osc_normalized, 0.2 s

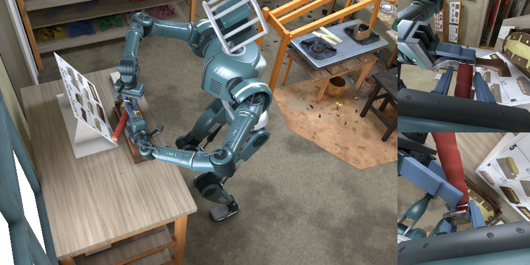R 486 -2 238, 2 3 -100, 80 -59 0, 25. L 508 33 242, 8 -100 5, 10 -5 -99, 42. Base. Camera 763 1140 1476, -30 -57 -77, -91 40 7

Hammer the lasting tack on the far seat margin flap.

[0.000, 0.000, 0.000, 0.000, 0.000, 0.000, 1.00, 0.003, -0.036, 0.010, 0.086, 0.109, 0.086, 0.23, 0.000, 0.000, 0.000]
